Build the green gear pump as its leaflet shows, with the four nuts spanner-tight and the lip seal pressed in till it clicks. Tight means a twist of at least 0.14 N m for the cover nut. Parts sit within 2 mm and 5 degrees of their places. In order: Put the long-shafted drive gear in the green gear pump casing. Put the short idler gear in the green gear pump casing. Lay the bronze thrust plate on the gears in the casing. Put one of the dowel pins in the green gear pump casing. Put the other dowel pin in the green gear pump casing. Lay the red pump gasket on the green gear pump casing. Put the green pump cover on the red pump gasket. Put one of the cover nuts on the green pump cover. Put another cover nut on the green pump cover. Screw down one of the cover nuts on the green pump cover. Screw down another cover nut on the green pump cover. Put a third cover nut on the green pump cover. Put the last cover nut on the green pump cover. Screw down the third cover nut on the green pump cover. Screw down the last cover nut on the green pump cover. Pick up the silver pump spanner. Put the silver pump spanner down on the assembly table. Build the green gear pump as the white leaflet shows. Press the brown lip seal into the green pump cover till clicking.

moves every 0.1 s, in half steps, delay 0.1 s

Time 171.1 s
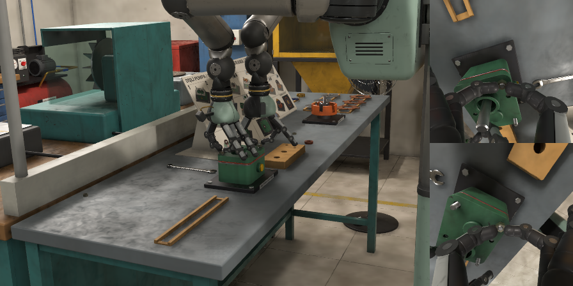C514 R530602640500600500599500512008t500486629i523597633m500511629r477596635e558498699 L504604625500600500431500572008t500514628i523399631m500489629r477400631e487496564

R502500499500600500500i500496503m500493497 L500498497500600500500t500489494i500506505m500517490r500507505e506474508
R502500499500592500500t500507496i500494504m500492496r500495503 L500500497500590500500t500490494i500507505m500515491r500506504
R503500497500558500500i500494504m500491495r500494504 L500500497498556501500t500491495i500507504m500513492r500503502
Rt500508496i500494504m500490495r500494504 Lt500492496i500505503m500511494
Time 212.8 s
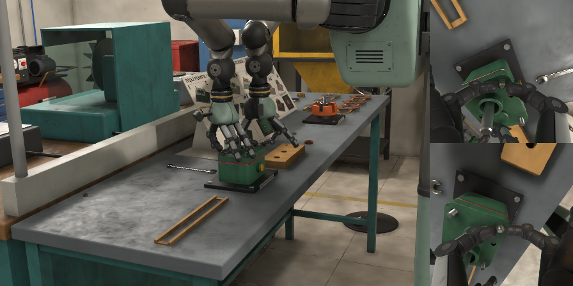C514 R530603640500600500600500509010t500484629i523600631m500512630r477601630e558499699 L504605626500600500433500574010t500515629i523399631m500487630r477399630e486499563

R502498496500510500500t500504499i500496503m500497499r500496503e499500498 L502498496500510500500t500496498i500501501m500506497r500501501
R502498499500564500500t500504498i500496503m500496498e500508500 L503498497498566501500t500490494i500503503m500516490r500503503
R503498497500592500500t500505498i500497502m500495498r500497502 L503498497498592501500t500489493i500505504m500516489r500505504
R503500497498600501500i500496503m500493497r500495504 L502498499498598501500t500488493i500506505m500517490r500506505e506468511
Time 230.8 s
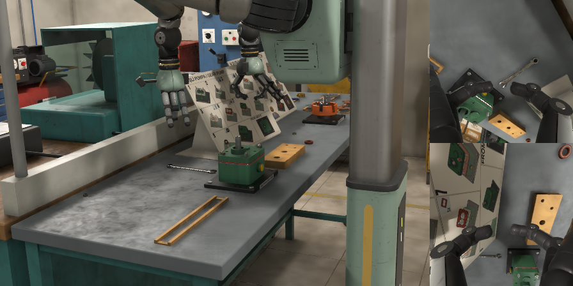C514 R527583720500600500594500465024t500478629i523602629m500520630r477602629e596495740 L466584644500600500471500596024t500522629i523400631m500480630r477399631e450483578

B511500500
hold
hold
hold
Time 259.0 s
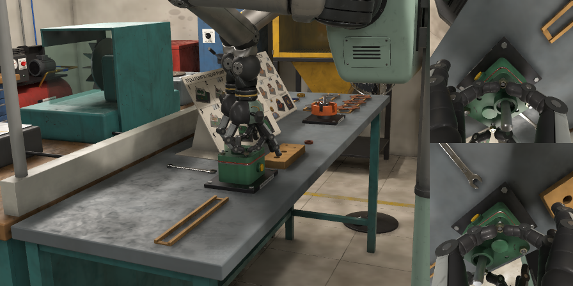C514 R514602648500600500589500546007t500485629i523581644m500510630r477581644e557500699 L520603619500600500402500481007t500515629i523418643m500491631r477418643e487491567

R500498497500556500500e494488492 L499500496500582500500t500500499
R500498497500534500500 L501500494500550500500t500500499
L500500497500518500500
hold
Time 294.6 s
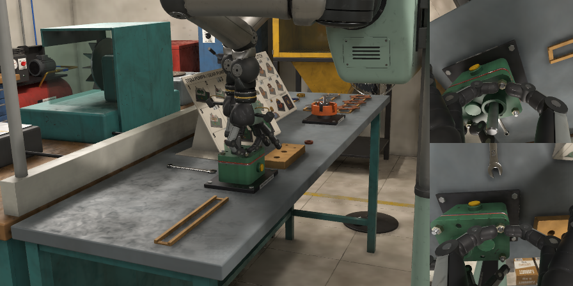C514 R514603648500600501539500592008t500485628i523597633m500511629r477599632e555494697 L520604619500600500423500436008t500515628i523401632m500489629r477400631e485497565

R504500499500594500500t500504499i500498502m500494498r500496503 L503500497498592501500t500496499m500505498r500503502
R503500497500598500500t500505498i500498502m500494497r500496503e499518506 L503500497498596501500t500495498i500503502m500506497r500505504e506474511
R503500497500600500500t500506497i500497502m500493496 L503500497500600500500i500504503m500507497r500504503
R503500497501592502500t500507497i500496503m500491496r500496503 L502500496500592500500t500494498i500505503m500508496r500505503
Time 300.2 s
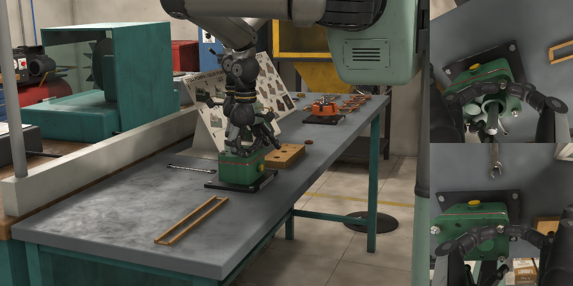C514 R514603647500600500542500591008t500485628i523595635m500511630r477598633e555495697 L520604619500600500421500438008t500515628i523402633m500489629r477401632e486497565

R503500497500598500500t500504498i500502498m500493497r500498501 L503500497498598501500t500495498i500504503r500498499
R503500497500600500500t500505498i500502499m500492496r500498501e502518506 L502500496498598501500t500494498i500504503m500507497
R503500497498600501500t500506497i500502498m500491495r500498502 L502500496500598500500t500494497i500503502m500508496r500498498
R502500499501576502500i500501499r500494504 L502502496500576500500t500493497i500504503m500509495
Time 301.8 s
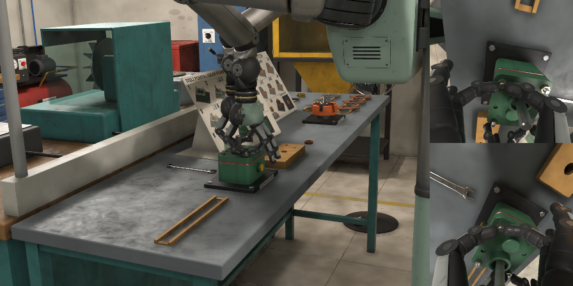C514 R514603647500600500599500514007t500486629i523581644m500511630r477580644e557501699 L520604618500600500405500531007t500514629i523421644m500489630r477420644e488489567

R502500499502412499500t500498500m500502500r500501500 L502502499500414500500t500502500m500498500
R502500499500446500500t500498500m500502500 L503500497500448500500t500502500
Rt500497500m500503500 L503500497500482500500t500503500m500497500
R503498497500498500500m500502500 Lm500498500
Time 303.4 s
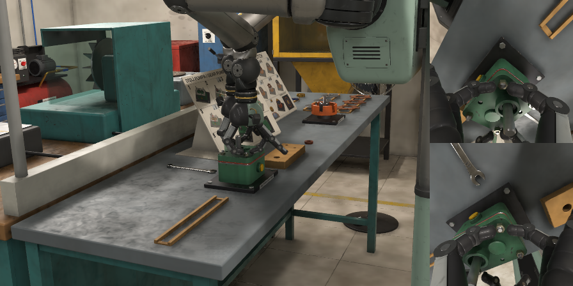C514 R514603648500600500579500561014t500483629i523602630m500515630r477603629e556498698 L520604619500600500402500481014t500517629i523400632m500485630r477401632e486494566

R502498499500418500500t500502499i500499501m500496498r500498502e495478494 L502500499502420499500t500501500m500502500
R502498499500450500500t500503498m500496498r500497503 L503500497500452500500t500498498i500497497m500503498r500497497
R502498499500510500500t500503499i500498501 L503500497500510500500i500498498r500498499
R504498499500566500500t500503499r500498502 L504498499500564500500t500496499i500499499m500504498r500499499e504482505
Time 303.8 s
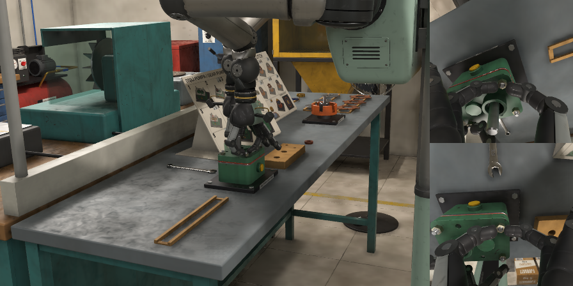C514 R514603647500600500539500592008t500485628i523600631m500511629r477601630e555495697 L520604619500600500423500436009t500515628i523402633m500488630r477401633e485498565

R504498499500592500500t500504499i500498501m500496499r500498502 L503498497498590501500m500503499
R503498497500598500500i500496503m500495498r500498502 L503498497498596501500t500496499i500499499m500504499r500502502
R503500497501598502500t500505498m500493497r500498502 L503500497500598500500t500495498m500505498r500504503e506472508
R503500497501596502500t500506497i500496503m500492496r500498502 L503500497499596498500i500499499m500507497
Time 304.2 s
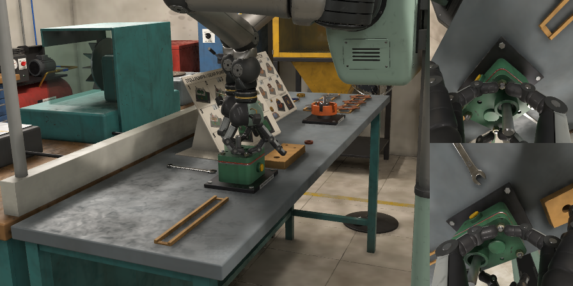C514 R514603647500600500584500555008t500486629i523597633m500511629r477599633e557499699 L520604618500600500401500489008t500514629i523404635m500489629r477401632e486493566

R503500497500566500500i500495504m500491496r500498502 L503500497497564500500t500494497i500499499m500508496r500503502
Rt500507496i500494504m500491495r500497502 L503500497500524500500i500499499r500504503
R502500499500504500500t500508496i500493504m500490495r500497502 Lt500493497i500499499m500509495r500506504
Ri500494504m500489494r500496503 Li500499499m500510495r500506504
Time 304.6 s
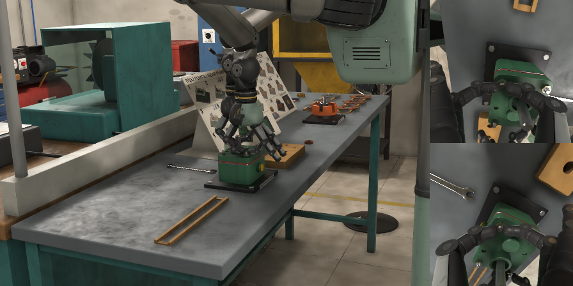C514 R514603647500600500600500510007t500486629i523592638m500511629r477595635e557502699 L520604618500600500407500536007t500514629i523407637m500489630r477406636e488489567

Rt500507496i500495503m500490495r500495503 Lm500509496
R502500499500490500500t500503498i500500501m500496498r500499501 L503500497500490500500t500497499i500498499m500504498r500499500
R502500499500474500500t500499500i500503498m500499500r500502498 L502502499500476500500t500501500m500499500r500496498
R502500499500440500500m500501500e496484498 L502502499500442500500r500497498
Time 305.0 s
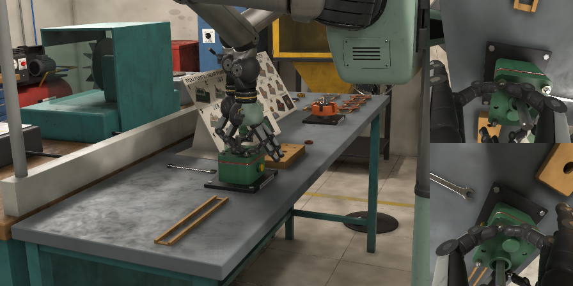C514 R514602647500600500599500512007t500486629i523586641m500511629r477591638e557502699 L520604618500600500406500534007t500514629i523410639m500489630r477410639e487489567

R502500499500408500500t500498500i500502498r500501499 L502500499500408500500t500501500m500498500
R502498499500426500500m500502500r500504497 L502500499500424500500t500502500m500498500r500499499
R502498499500470500500t500498500m500503500r500504497 L502500496500470500500t500502500m500498500r500499499
Rt500498500m500502500r500504497 Lt500502500
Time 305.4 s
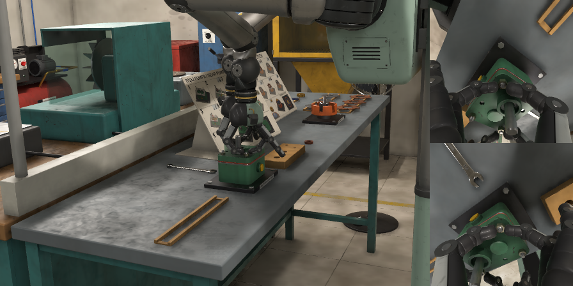C514 R514603648500600500581500559010t500484629i523589639m500512630r477591639e556498699 L520604619500600500401500484010t500516629i523407637m500488630r477407637e486494566

Rr500504497 L502498499501500502500
Ri500505497m500501500
R500498497500498500500t500502500i500513490m500500501r500510491 L500498500500498500500t500498500i500491492m500500501r500491492
R500498497500460500500t500505500m500497501 L500498500500460500500t500495500i500490492m500503501
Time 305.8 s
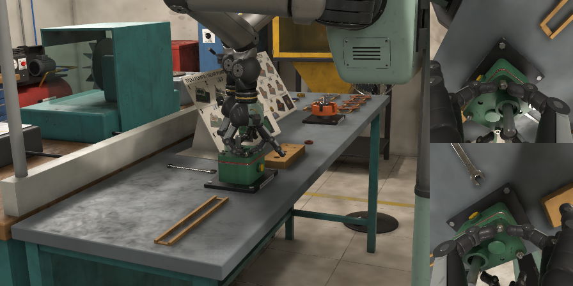C514 R514603648500600500579500561013t500483629i523590638m500514630r477594637e556498699 L520604618500600500402500482013t500518629i523407637m500486630r477407637e486494566

R500498497500416500500t500504498i500507495m500496498r500507494 L503500500501416502500t500496499i500493494m500504498r500494495e495520494
R500498497500418500500t500500501i500503497m500499500e492480491 L502500499501418502500t500493497i500502501m500510494r500502502
R502498499500452500500t500499500i500501499m500500501 L503498497502454499500t500497498i500505504m500505497r500503503
R503498500500510500500t500505498i500498502m500492497r500501499 L503500497500510500500t500498499i500506504m500502499r500504503
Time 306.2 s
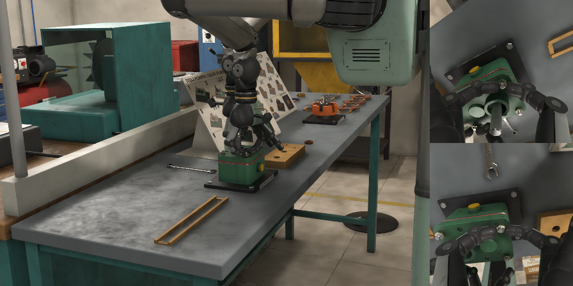C514 R514603647500600500545500589009t500485628i523602630m500512630r477599632e556496698 L520604619499600500419499441008t500515628i523400631m500489629r477400631e486497565

R504500499500566500500t500510494i500495504m500485491r500497502 L503500497500564500500t500497499i500504503m500503499r500505504
R503498497501592502500t500512493i500494505m500483489r500494505 L503500497497592500500t500496498i500504503m500505498r500505504
R503500497501598502500t500510494i500494505m500485490r500494505 L503500497497598500500t500495498i500503502r500505503e507476512
R503500497500598500500t500509495i500494505m500486492r500496503 L502500496500598500500i500503503m500507497r500504503
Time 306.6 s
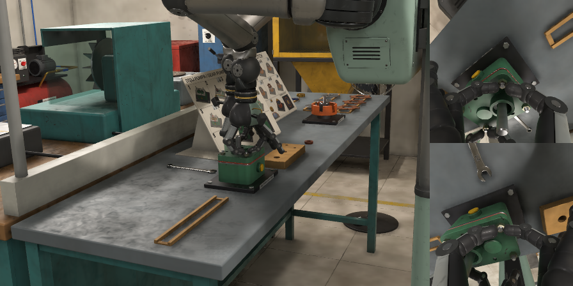C514 R514603647500600500573500569007t500486629i523598633m500511630r477595636e556498698 L520604619500600500404500471007t500514628i523406636m500489629r477405635e486495566

R503500497500594500500t500508495i500493505m500488493r500496503 L502500496500594500500t500494497i500504503r500504503e509474511
R502500496500564500500t500507496i500493505m500489494 L502500496500562500500t500493497i500505503m500509496r500504503
R502500496500526500500i500493504m500491495 L502500496500524500500i500501501r500505503
Rt500506497i500494504r500498501 Lt500492496i500503502m500510495
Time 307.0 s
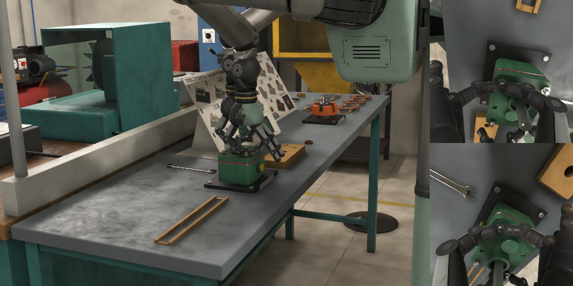C514 R514603647500600500599500511007t500486629i523590639m500511630r477591639e557501699 L520604619500600500406500534007t500514628i523411639m500489630r477410639e488489568

Ri500495503m500492496 Lm500511494r500504502
Rt500505497i500496502 L500498497500500500500i500502501r500505503
Ri500498501r500497502 Li500502501r500506503
Ri500498501r500496502 Li500503502r500505503
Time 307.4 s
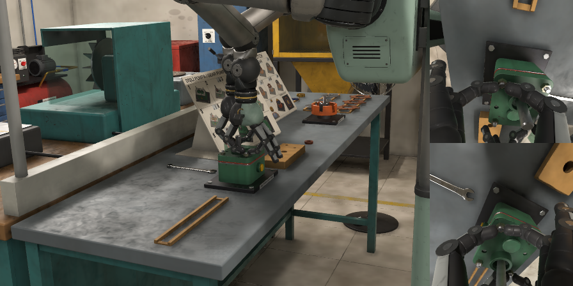C514 R514603647500600500600500509007t500486629i523584643m500511630r477588640e557502699 L520604619500600500407500537007t500514629i523413641m500489630r477415642e488489568

Ri500498501
Rm500493496 Li500503501m500510495r500503501
R500500497500490500500t500502499i500499500m500496499r500501500 L502500496500492500500t500497498i500501500m500505498r500501500
R500500497500478500500t500499500i500501499m500499500r500502499 L503502497500480500500t500501500i500498499m500501500r500498499
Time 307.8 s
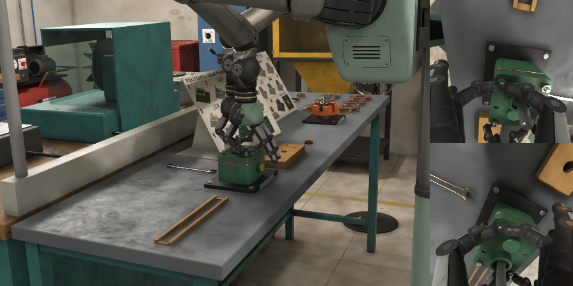C514 R514603647500600500600500509007t500486629i523582644m500511630r477584642e557502699 L520604619500600500407500536007t500514629i523416643m500489630r477420645e488489568

R500500497500448500500i500502499m500501500 L502502499500450500500m500499500
R502500499500410500500 L502502499501412502500t500501500
R500498500500418500500t500498500m500502500 L502502499503418500500t500501500m500498500
R502498499500460500500t500498500m500502500 L502500499502460499500t500502500m500498500
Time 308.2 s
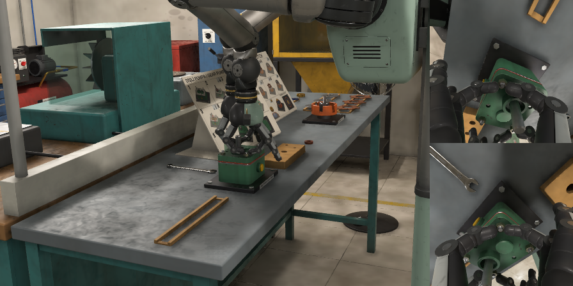C514 R514603647500600500589500546009t500485629i523583643m500512630r477586642e557500699 L520604619500600500400500500009t500515629i523414642m500488630r477419644e487493567

Rt500497500m500503500 Lt500503500m500497500
Rt500499500i500509495r500508495
Ri500513492m500502500r500512492 Lt500501500i500497498r500496498
Ri500511492 Li500491494r500488493
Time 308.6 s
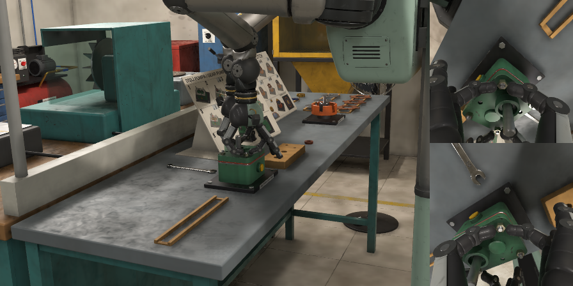C514 R514603647500600500579500561014t500483629i523586642m500514630r477588641e557499699 L520605619500600500402500482014t500517629i523414642m500486630r477418644e486494566

R500498497500490500500t500503500i500511491m500498500r500510492 L502498499500488500500t500497500i500484488m500502500r500480486
R499500498500446500500t500501500i500508493m500499500 L502498499500446500500e497510497
R500500500500412500500t500505498i500506495m500493497r500503497 L502498499501412502500t500495498i500494495m500506497r500492494
R502498499500428500500t500501500i500505496m500499500r500502498 L500500497501428502500i500500499r500502501
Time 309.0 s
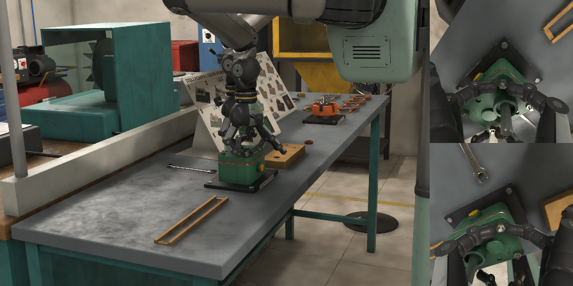C514 R514603647500600500567500574012t500484629i523598634m500514630r477600631e556498698 L520604619500600500406500465012t500516629i523401632m500486630r477401633e486495565

R502496499501468502500t500501500m500498500e496488495 L502500499500468500500t500497499i500502501m500503499r500504503
R503498497501526502500t500502499i500501499m500497499r500501499 L503498497500528500500t500497499i500504503m500503499
R503500497500576500500t500504498i500498502m500495497r500499500 L503498497500576500500t500497499m500504499r500503502e504478505
R502500499500596500500i500496503m500494497r500499501 L503500497498594501500t500495498i500504503m500506498r500503503
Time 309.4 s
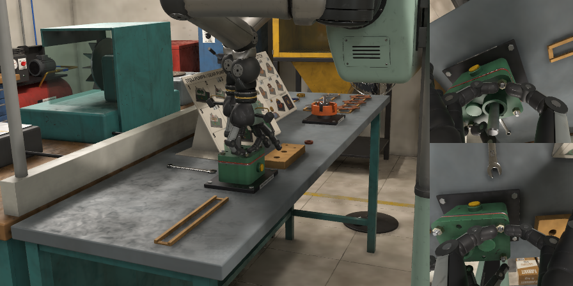C514 R514603647500600500549500587008t500485629i523601630m500511630r477599632e556496698 L520604619500600500417500445008t500515628i523402632m500489629r477403633e485497565

R502498499500598500500t500505498i500496503m500493497r500499501 L503500497498596501500i500504503m500507497r500504503
R503498497500598500500i500496503m500492496 L502500496497596500500t500494497i500504503m500508496r500504503e506474508
R502500496501588502500t500506497i500494504m500491496r500499501e500516500 L502500496499586498500t500493497i500504503r500502501
R502500499501554502500t500507496i500493505m500490495r500498502 L500500497500554500500i500505503m500509495r500503502
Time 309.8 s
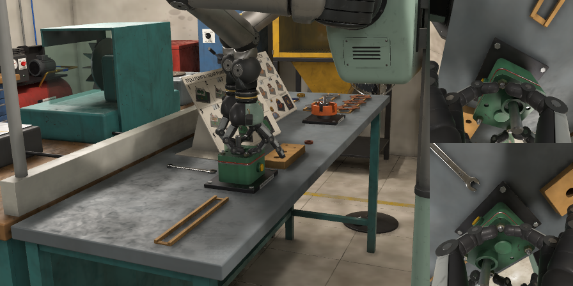C514 R514603647500600500594500533007t500486629i523597634m500511630r477597634e557501699 L520604618500600500401500513008t500515629i523406636m500489629r477407637e487491567

R502500499500516500500i500493504m500489494r500497503 Lt500492496i500505503m500510494r500504503
Rt500508496i500493504r500496503 Lt500492496i500505503m500511494r500505503
Ri500493504r500496503 Li500505503m500512494r500505503
R502500499500496500500t500505497i500496502m500492496r500498501 L502500496500496500500t500494497i500503502m500509495r500502501
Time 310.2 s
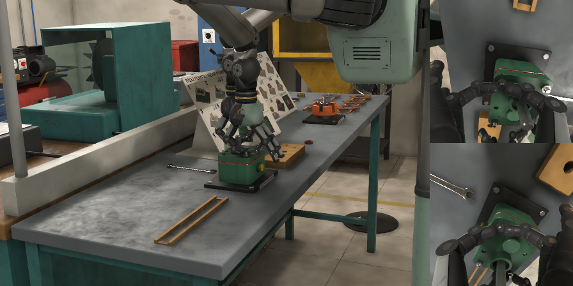C514 R514603647500600500600500509007t500486629i523588639m500511630r477593637e557502699 L520604619500600500407500536007t500514629i523412640m500489629r477411640e488489568

R502500499500486500500t500501499i500502499m500497499r500502499 L503500497500486500500t500498499i500499499m500503499r500498499
R502500499500466500500t500499500i500504498m500501500r500504497 L502502499500468500500t500501500i500497498m500499500r500497498
R502500499500430500500i500504498 L502502499500432500500
R502500499500410500500t500498500e494480492 L502500499500408500500t500502500m500498500
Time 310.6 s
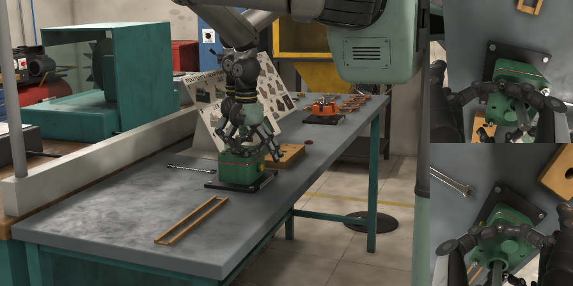C514 R514603647500600500598500522007t500486629i523587640m500511630r477591639e557502699 L520604619500600500403500525007t500514628i523413640m500489630r477411640e487490567

R502498499500438500500t500498500m500502500 L502500499502436499500
R502498499500478500500t500497500m500503500 Lt500502500m500498500
Rm500502500 L503498497501498502500t500502500
Rt500499500i500505496m500502500r500505496
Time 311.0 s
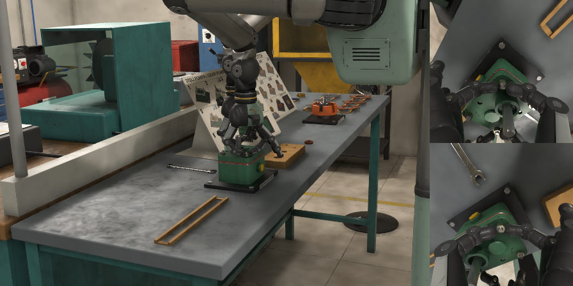C514 R514603648500600500579500561012t500484629i523589639m500513630r477593637e557499699 L520605619500600500402500482011t500516629i523412639m500487630r477410639e486494566

Ri500509493 Li500499499r500499500
R500498497500488500500t500503500i500513491m500499500r500509492 L500498500500488500500t500497500i500485490m500501501r500487490
R500498497500446500500t500501500m500500501 L500498500500446500500t500499500m500500501e497508500
R500498497502412499500t500505498i500503498m500494497r500506495 L500500500500414500500t500495498i500493494m500506497r500493495
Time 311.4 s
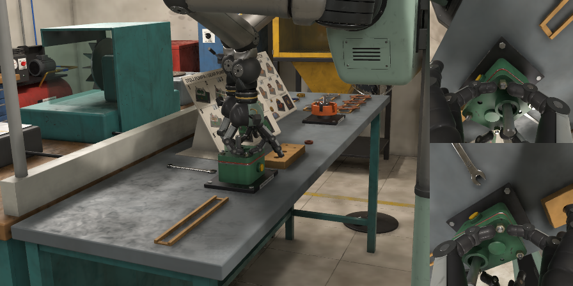C514 R514603648500600500577500564014t500483629i523597633m500515630r477596635e556498699 L520604619500600500402500478013t500517628i523407637m500486630r477407637e486495566

R500498497500426500500t500501500i500501499m500499500r500506495 L502500499500426500500t500494497i500501501m500509495r500503502
R502500499500468500500t500501500m500499500 Li500503502r500506505
R502496499501528502500t500505498i500498502m500492497r500501499 L503498497500528500500t500494497i500501501m500508496r500506505
R504498499501576502500t500511494i500494505m500483490r500496503 L503498497500576500500t500493497i500502501m500509496r500506504e504478505
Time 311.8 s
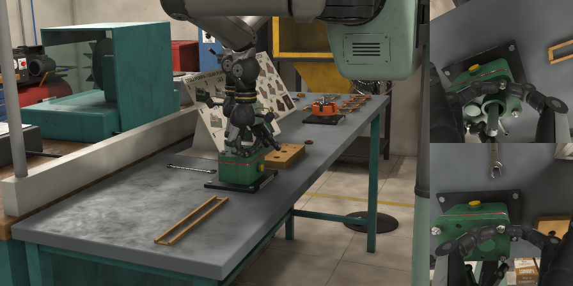C514 R514603647500600500540500592009t500485628i523602630m500512630r477602630e555495697 L520605619500600499423499436008t500515628i523402634m500489629r477403634e486498565

R506498498500594500500t500514492m500479486r500493506 L503498497500594500500i500504503m500510495r500504503
R503498497500598500500t500510494i500494505m500484490r500494505 L503498497500596500500t500492496m500511494r500503502
R503500497500598500500i500494505m500485491r500494505 L502500496500598500500t500491496i500506504m500512493r500505503e508474509
R502500496500590500500t500508495i500493505m500487492r500493505 L502500496498588501500i500506504m500513493
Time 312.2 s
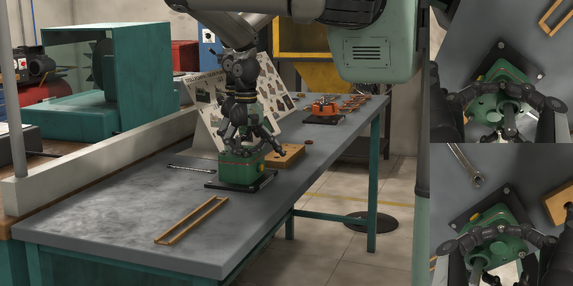C514 R514603648500600500587500550007t500486629i523596635m500511630r477596635e556500699 L520604619500600500400500495007t500514628i523406636m500489629r477408638e486493566

R502500496500552500500m500489494 L500500497498552501500t500490495i500506504m500514492r500505503
R502500496500518500500t500507496m500490494 Li500506504r500506504
Rt500506496i500496502m500491495r500497502 Lt500491496i500506503m500513493r500507504
Ri500495503r500496502 Lt500492496m500512493
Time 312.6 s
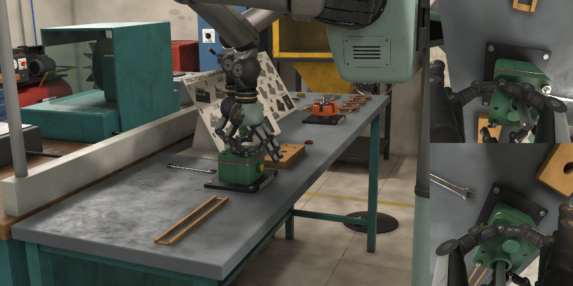C514 R514603647500600500600500510007t500486629i523589640m500511630r477590639e557502699 L520604619500600500407500536007t500514628i523413641m500489630r477414641e488489568

R500498497500500500500t500505497i500495503m500492496 Lt500493496i500504502m500511494
Ri500495502r500497501 Li500505502r500502501
Ri500497501r500496502 Lr500502501
Ri500497501r500495502
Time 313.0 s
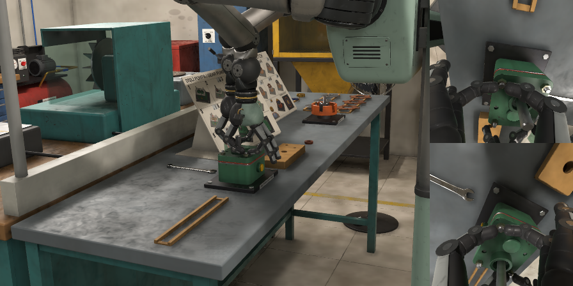C514 R514603647501600500600499509007t500486629i523583643m500511630r477585642e557502699 L520604619500600500407500536007t500514629i523419644m500489630r477419644e488489568

R500498497500498500500i500497501m500493496r500496502 L500500497500498500500t500494497m500509495
R500500497500488500500t500502499i500499500m500497499r500501500 L502500499500488500500t500498499i500499500m500504498r500500499
R502500496501472502500t500499500i500501500m500501500r500503498 L502500499500474500500t500501500m500499500r500499500
R502500499500438500500 L502500499502438499500
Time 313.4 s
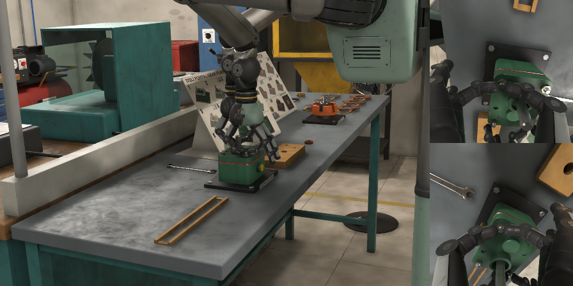C514 R514603647501600500599499513007t500486629i523579644m500511630r477582644e557502699 L520604619500600500406500533007t500514629i523421645m500489630r477421645e488489568

R502500499500408500500t500498500m500501500r500502499 L502500499502408499500t500501500
R502498499500432500500m500501500 L502500499500430500500t500502500m500498500
R502498499500472500500t500497500m500503500 L502500499501472502500t500503500m500497500
L503500497501496502500
